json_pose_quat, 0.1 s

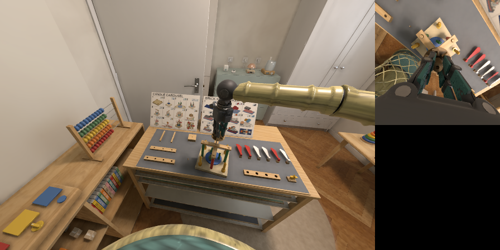R 669 6 263, 1 -1 -100, 55 -83 1, 19. Base. Camera 133 24 701, 76 22 -61, 28 -96 0
{"arm": {"position": [0.669, 0.006, 0.263], "rotation": [0.005, 0.957, 0.290, 0.004], "gripper": 0.019}, "base": [0.000, 0.000, 0.000]}

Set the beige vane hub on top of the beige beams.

{"arm": {"position": [0.665, 0.008, 0.255], "rotation": [0.002, 0.957, 0.289, 0.000], "gripper": 0.010}}
